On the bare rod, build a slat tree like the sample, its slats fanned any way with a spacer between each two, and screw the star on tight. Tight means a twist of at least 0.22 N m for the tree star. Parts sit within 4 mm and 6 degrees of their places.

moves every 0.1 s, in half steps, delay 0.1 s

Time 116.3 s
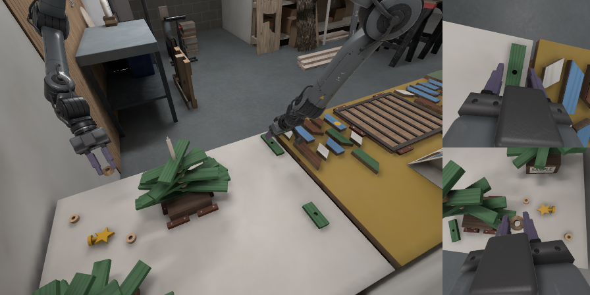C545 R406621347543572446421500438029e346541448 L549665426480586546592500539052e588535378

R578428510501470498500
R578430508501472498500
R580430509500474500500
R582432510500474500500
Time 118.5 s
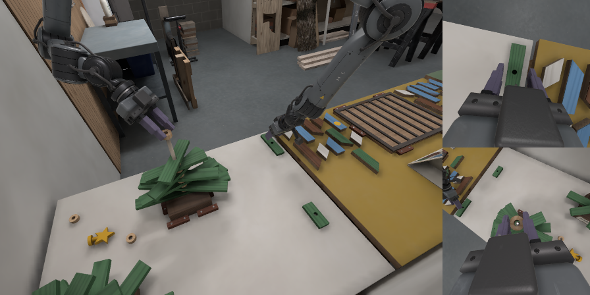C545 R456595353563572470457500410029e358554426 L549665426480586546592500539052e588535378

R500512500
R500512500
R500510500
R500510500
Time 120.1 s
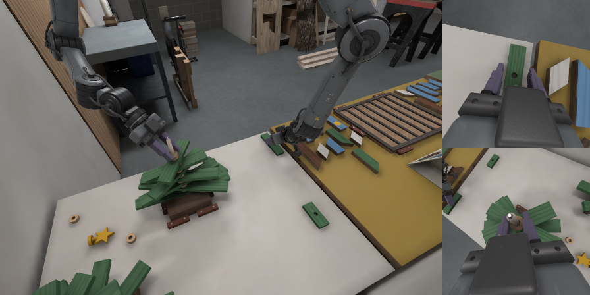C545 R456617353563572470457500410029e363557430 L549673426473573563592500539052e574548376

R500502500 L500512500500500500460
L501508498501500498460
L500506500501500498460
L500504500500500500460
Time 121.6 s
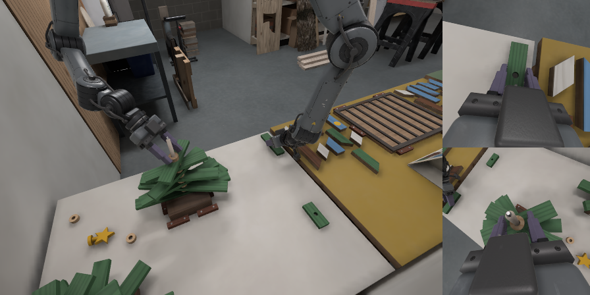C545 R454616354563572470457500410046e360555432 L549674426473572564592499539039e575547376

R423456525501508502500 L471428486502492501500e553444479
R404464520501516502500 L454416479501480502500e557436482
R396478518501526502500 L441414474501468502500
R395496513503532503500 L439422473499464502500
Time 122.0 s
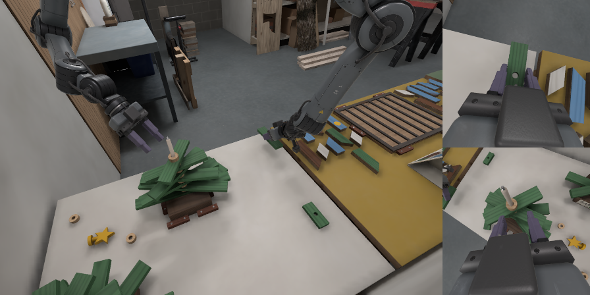C545 R436608358558573465448500414046e346543443 L541658422467572561588500548039e587534373

R392512509503534505500 L437430471499462502500
R396522501503536505500 L438436469502460501500
R402532501505538505500 L439440471502460501500
R409538499505538503500 L441446472499462502500
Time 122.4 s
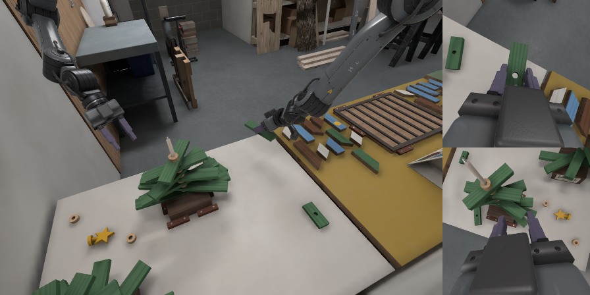C545 R413611360545576453428500431046e339532452 L527642416451572549570499571039e595523373

R414540496505536503500e492480516 L443450472499462502500
R415542492505536505500 L443452472499462502500
R420546489505538503500 L443454472500462500500
R425550486505538503500 L447454473500462500500
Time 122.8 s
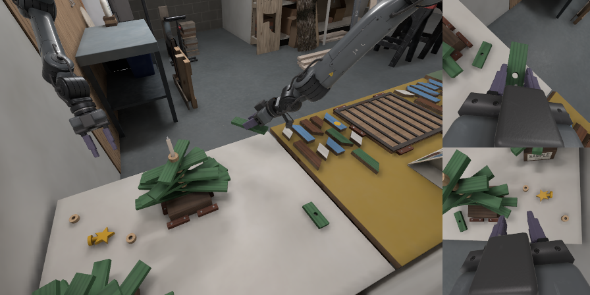C545 R394620359528579446411500454046e339530455 L514631410439572533547500588039e598517375

R426550482505536503500 L447456473499462502500
R427552479506536502500 L447456473499462502500
R429554473506538502500 L447458473500462500500
R432558467506538502500 L448458472498462499500
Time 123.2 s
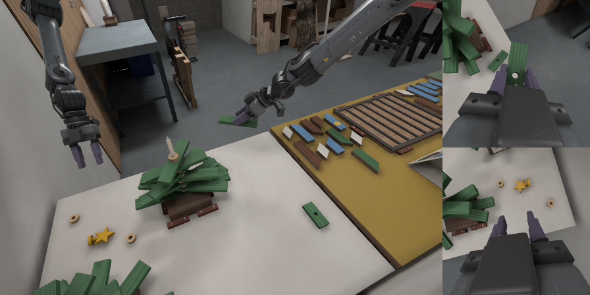C545 R377632355512582444402501480046e344537454 L503621404432572514520500598039e599516378

R435562464506536502500 L448458470498462499500
R436568460506536502500 L446458471500462500500
R436570454506536502500 L446458469499464502500
R439572449506534500500 L446458469499464502500
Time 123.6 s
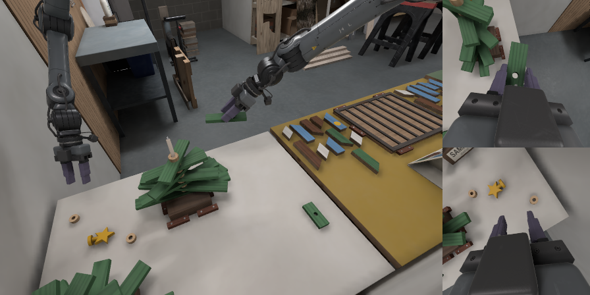C545 R363646346496584446400500509046e353548446 L491612398431572494491500600039e598519384

R446572446506532500500 L447458467500462500500
R457562453506526500500 L447458465498462499500
R467550462504518499500 L447458465498462499500
R476536473502510501500 L444460462500462500500
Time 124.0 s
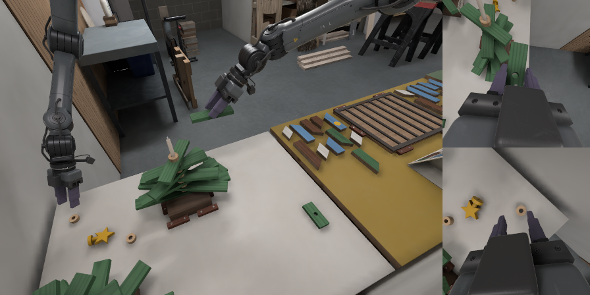C545 R352661335485587452405500530046e362557430 L479603390436572474463500593039e593528396

R486522482 L443460458500462500500e441564575
L444458452500462500500
L442460445500462500500
R499500502 L444466438500464500500
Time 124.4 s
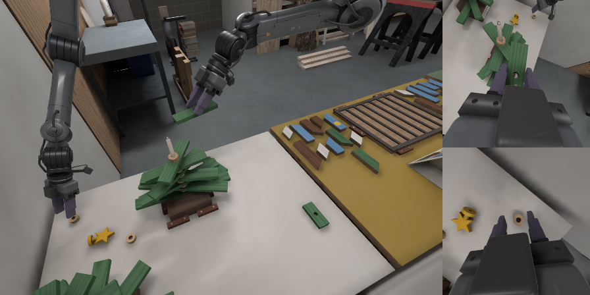C545 R349665332484587453405500533046e364558426 L467594380445572457438500578039e577543414

L449474428498464499500
L460488419498468499500
L466500417500472500500
L476508425500482500500
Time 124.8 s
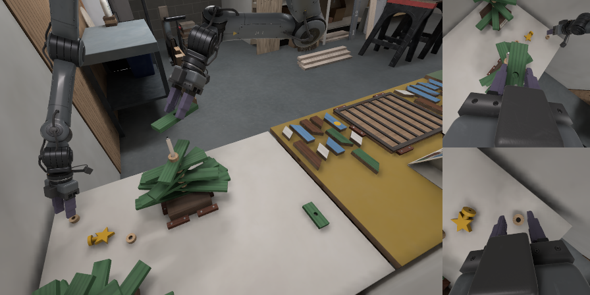C545 R349665332484587453405500533046e364558426 L457590364458572444420500560039e553554424

L481514445
L490518468
L496516484
L499510496
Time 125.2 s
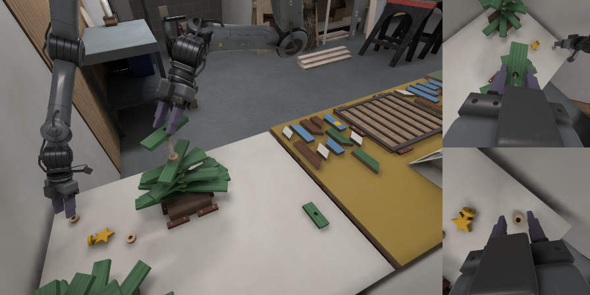C545 R349665332484587453405500533046e364558426 L453593353462572442417500555039e548558420

hold
hold
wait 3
L502502501
L502504501
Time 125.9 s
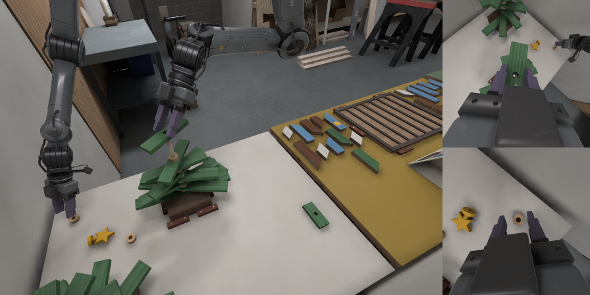C545 R349665332484587453405500533046e364558426 L453594353461572442417500556039e549558419

L500508500
L500510500
L501512498
L501512498
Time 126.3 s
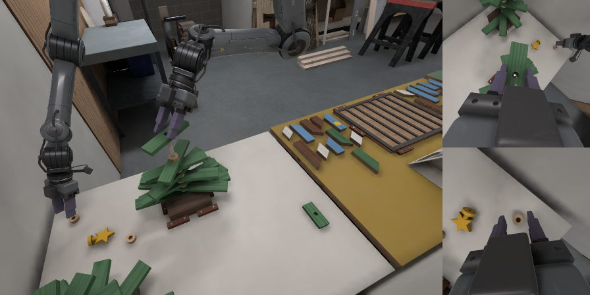C545 R349665332484587453405500533046e364558426 L453596353461572442417500556039e550558418

L500510500
L500510500
hold
hold
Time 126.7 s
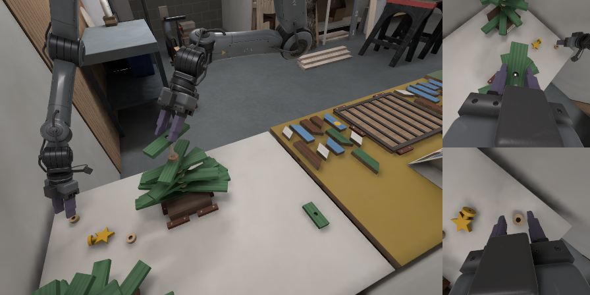C545 R349665332484587453405500533046e364558426 L453598353461572442417500556039e551558418

R500502500 L500502500
R498508499493500502500 L499512502500502500500
R499516498488500505500 L500524500500506500500e519500476
R501524498482500506500 L500542500500510500500e530500465
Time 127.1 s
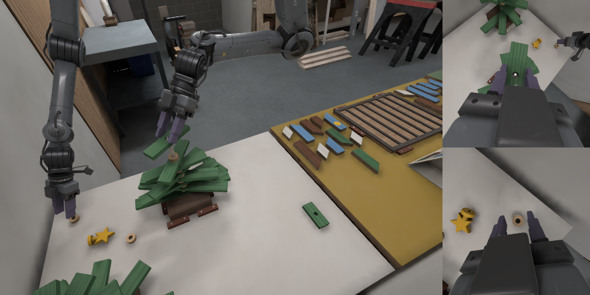C545 R349667332482584449405500533046e366559426 L453601353460572443418500557039e552558415

R501524496476500506500 L500556500500512500500e535496462
R498522499478500506500 L499552502500512500500e530496466
R500520500483500508500 L499542502500512500500
R498518499488500505500 L500528500
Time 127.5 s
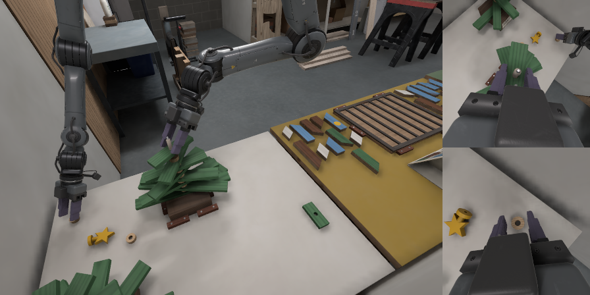C545 R349672331478574437405500533046e372561423 L453612353456572446423501564039e558557408

R500518500493500502500 L500516500500504500513
R499516502
R501512498499500502460 L500502500
R500508500500500500460
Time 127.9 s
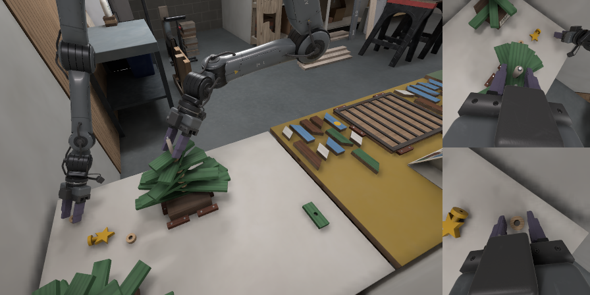C545 R349675331477572434405500532046e375562418 L453614353455572447425501566052e559557407

R500506500500500500460
R500502500500500500460
hold
R500500500
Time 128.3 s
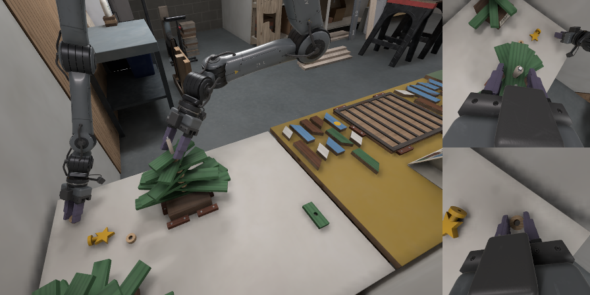C545 R349676331478572434405500532030e376562417 L453614353455572447424501566052e559557407

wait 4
R500488500 L510490511
R502472501 L523478523
R511448505500496500500 L549470534502498501500
R521426506500492500500e446478579 L573466538502496501500
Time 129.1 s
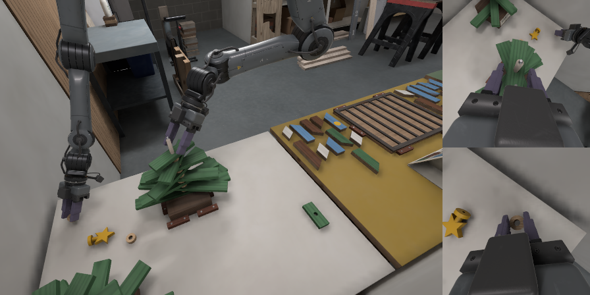C545 R350669332478572434405500531030e371561426 L459610357455572447424500565052e565553410

R533412507500484500500 L591478532501490498500
R545404508498476499500 L601494519501482496500
R554404508498472499500 L604512505503476497500
R560406510500468500500 L604524497505474497500
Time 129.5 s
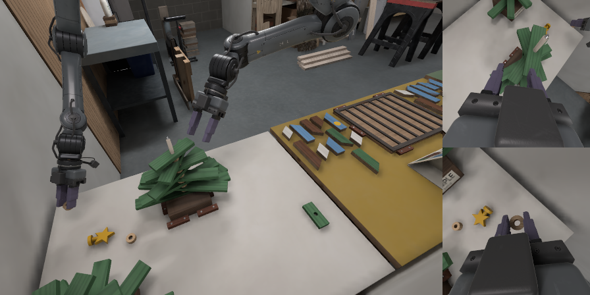C545 R359649334488572432401500516030e358553442 L480608362463574444417500556052e579542412

R564408509500466500500 L603534486505472497500
R565412511500464500500 L600540483505470497500
R567414512501462498500e446448515 L599544479505470497500e527474478
R569414512499462498500e449448505 L597548476507470498500
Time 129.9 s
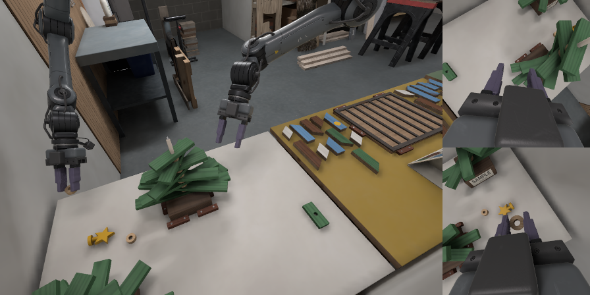C545 R374629336507572431401500490030e347542448 L503616359477577440407500536052e587534409

R569418512498462499500 L593550471507468498500
R573422513500462500500 L592554473507466498500
R573426513501462498500 L589556470507466498500
R575428514501460498500 L587556467507468498500
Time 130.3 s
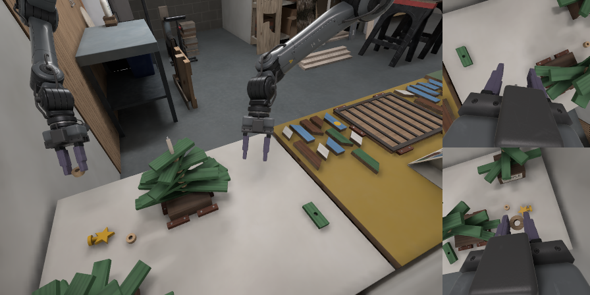C545 R389612339526572435407500463030e339533448 L523628352493580440401500512052e590531405

R579430515500460500500 L587556467506468500500
R585436516500462500500 L587556467508468500500
R590442518501462498500 L585558467508470500500
R596446519501462498500 L582558466506470500500
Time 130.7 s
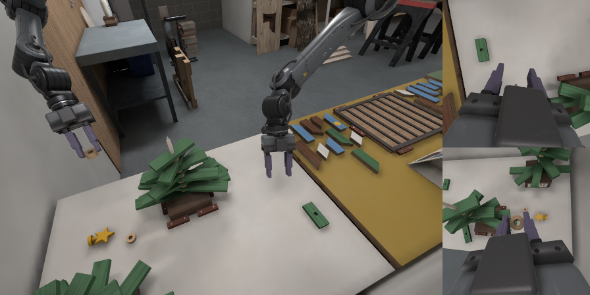C545 R408597343543572446422500437030e336531443 L542641345507583445401500488052e590531402

R600456520500464500500 L580560465506472502500e494512482
R604468521500464500500 L580560465506474502500
R608482521500466500500 L582558464506476502500
R608494523502470501500 L575558468506478502500
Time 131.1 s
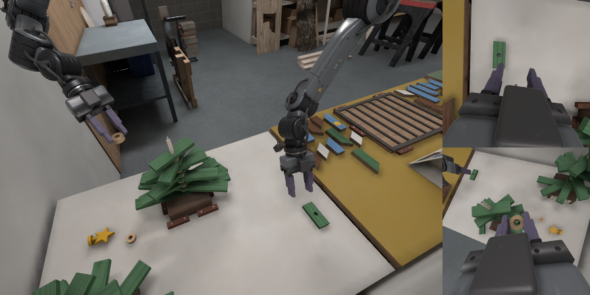C545 R431590348556572459442499419030e341540433 L560655337517585450405500468052e588535399

R604502521502474501500 L564550471506484502500
R594508519500478500500 L550540476504488501500
R576512516501486498500 L536528483
R555514512501492498500 L520518493502498501500
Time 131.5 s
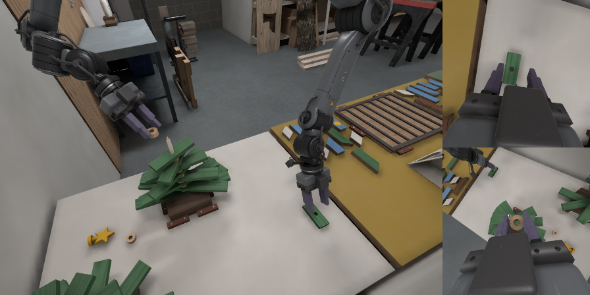C545 R451591352562572469455500411030e352550424 L571664331521586454409500459052e584540397

R533516509500496500500 L509508496
R517514505
R506508502
hold
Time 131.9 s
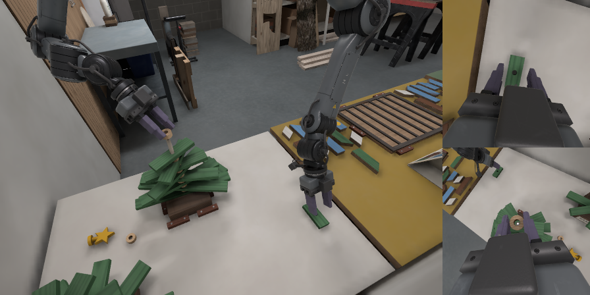C545 R456594353563572470457500410030e355552423 L573665331521587455409500459052e584540396

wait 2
R498502499
R498504499
R500508500
R500510500
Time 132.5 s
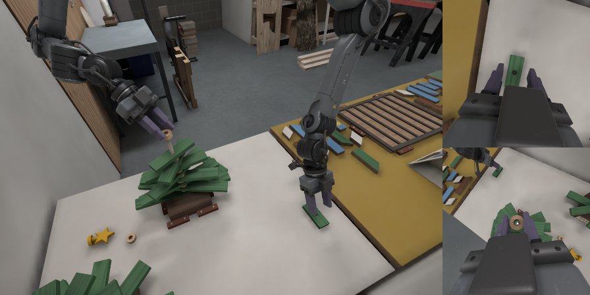C545 R456595353563572470457500410030e355552424 L573665331521587455409500459052e584540396

R500510500
R499512502
R499512502
R500512500
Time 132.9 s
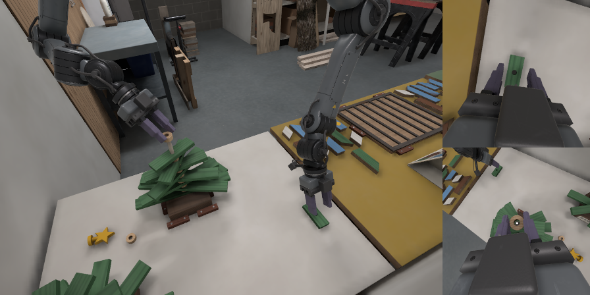C545 R456597353563572470457500410030e356553425 L573665331521587455409500459052e584540396

hold
R500502500
hold
hold
R500502500
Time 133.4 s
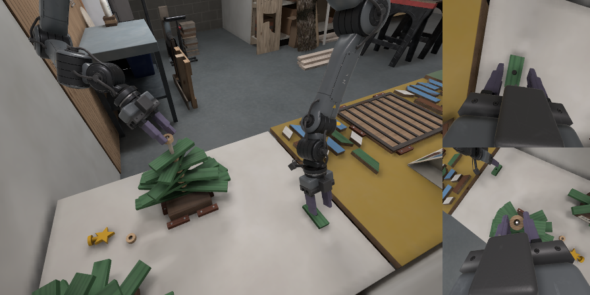C545 R456599353563572470457500410030e356553425 L573665331521587455409500459052e584540396

R500510500
R500520500
R502532501
R502542501
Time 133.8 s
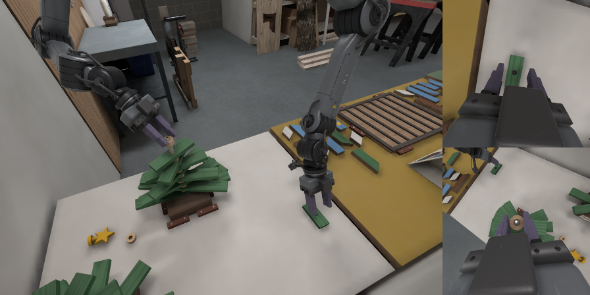C545 R456603353563572470457500410030e357553426 L573665331521587455409500459052e584540396

R500542500
R498532499
R498522499
R500514500500500500515
